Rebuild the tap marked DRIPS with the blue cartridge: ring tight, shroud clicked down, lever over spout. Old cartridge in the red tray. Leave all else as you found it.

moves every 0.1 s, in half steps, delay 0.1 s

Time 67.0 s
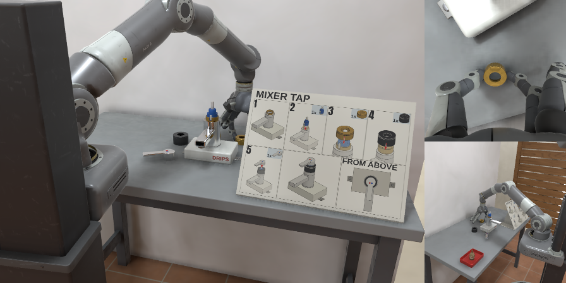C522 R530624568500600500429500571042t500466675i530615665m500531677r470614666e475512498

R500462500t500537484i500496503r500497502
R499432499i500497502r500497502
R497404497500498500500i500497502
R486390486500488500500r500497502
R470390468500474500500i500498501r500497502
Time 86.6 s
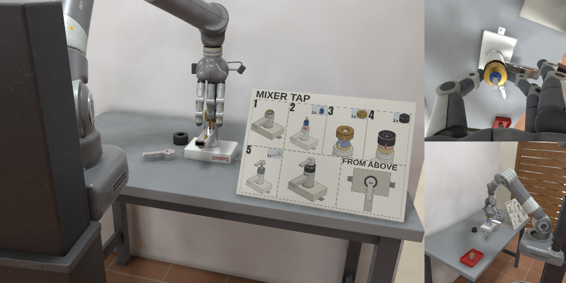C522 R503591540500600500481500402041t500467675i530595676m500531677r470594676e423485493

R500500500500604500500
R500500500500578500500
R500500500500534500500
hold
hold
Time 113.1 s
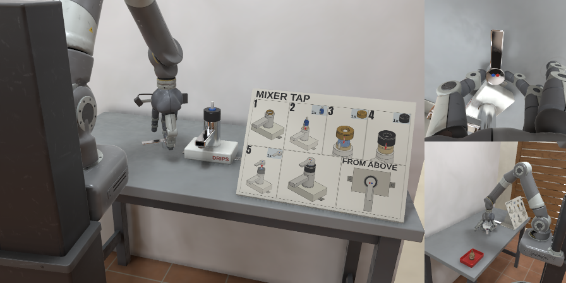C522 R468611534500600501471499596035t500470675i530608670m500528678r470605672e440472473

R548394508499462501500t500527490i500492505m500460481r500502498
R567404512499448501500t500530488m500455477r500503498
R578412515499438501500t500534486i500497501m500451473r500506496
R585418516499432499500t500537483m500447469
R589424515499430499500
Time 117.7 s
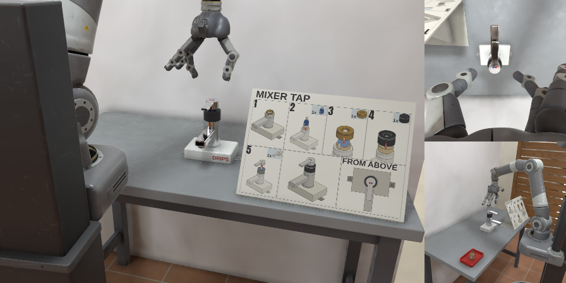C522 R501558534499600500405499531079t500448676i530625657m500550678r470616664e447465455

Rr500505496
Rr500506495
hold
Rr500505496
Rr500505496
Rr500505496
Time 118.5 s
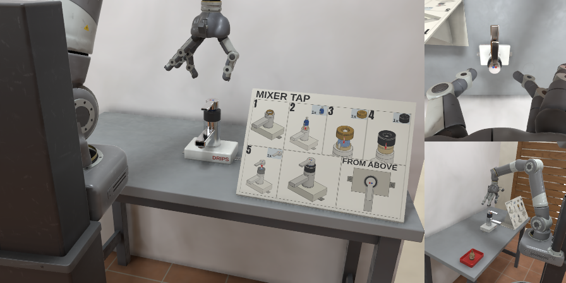C522 R501558534499600500405499531079t500448676i530625657m500550678r470622659e447465455

Rr500502498
done
